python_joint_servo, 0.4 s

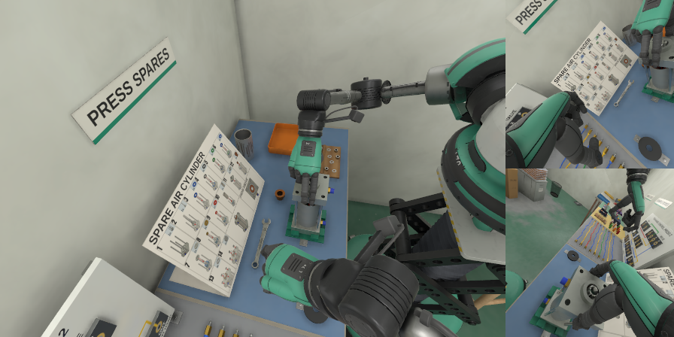R joints 67 24 -54 101 84 -81 -21, 428 53 204, -5 3 -100, 3 100 3, 83, tips 15 -2 126, 23 97 127, 6 95 126, -10 43 56, -22 42 51. L joints 66 93 -46 122 95 -64 6, 439 322 266, 1 0 -100, -91 42 -1, 32, tips 16 -15 108, 16 -79 108, 6 -43 74, -10 -40 66, -21 -39 59. Torso joints 262. Base. Camera 426 465 729, 25 -63 -74, -96 -26 -10
right.servo_j([1.176, 0.412, -0.945, 1.769, 1.461, -1.411, -0.365])
right.gripper.move(0.083)
right.move_thumb(0.015, -0.002, 0.126)
right.move_index(0.023, 0.097, 0.127)
right.move_middle(0.006, 0.095, 0.126)
right.move_ring(-0.010, 0.043, 0.056)
right.move_little(-0.022, 0.042, 0.051)
left.servo_j([1.149, 1.625, -0.805, 2.123, 1.651, -1.110, 0.102])
left.gripper.move(0.032)
left.move_thumb(0.016, -0.015, 0.108)
left.move_index(0.016, -0.079, 0.108)
left.move_middle(0.006, -0.043, 0.074)
left.move_ring(-0.010, -0.040, 0.066)
left.move_little(-0.021, -0.039, 0.059)
torso.move(0.262)
base.move(0.000, 0.000, 0.000)

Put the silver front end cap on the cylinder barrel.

right.servo_j([1.166, 0.415, -0.949, 1.770, 1.455, -1.403, -0.371])
right.gripper.move(0.068)
right.move_thumb(0.016, 0.032, 0.126)
right.move_index(0.022, 0.082, 0.129)
right.move_middle(0.006, 0.072, 0.123)
left.servo_j([1.149, 1.626, -0.806, 2.125, 1.652, -1.108, 0.102])
left.move_thumb(0.016, -0.014, 0.108)
left.move_little(-0.021, -0.039, 0.060)
base.move(0.000, 0.000, -0.001)
